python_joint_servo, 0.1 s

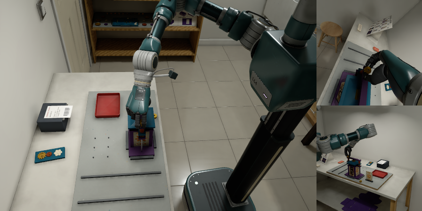R joints 107 40 -122 106 107 -31 -15, 510 -24 235, 0 0 -100, 36 93 0, 24, tips 16 27 124, 24 66 125, 6 67 125, -10 41 58, -22 40 53. Torso joints 785. Base. Camera 609 552 916, -18 -68 -71, -98 20 6
arm.servo_j([1.873, 0.700, -2.131, 1.851, 1.873, -0.536, -0.261])
arm.gripper.move(0.024)
arm.move_thumb(0.016, 0.027, 0.124)
arm.move_index(0.024, 0.066, 0.125)
arm.move_middle(0.006, 0.067, 0.125)
arm.move_ring(-0.010, 0.041, 0.058)
arm.move_little(-0.022, 0.040, 0.053)
torso.move(0.785)
base.move(0.000, 0.000, 0.000)

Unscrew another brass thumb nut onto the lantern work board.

arm.servo_j([2.000, 0.643, -2.296, 1.932, 1.561, -0.409, 0.295])
arm.gripper.move(0.025)
arm.move_thumb(0.016, 0.026, 0.124)
arm.move_ring(-0.009, 0.039, 0.061)
arm.move_little(-0.021, 0.038, 0.056)
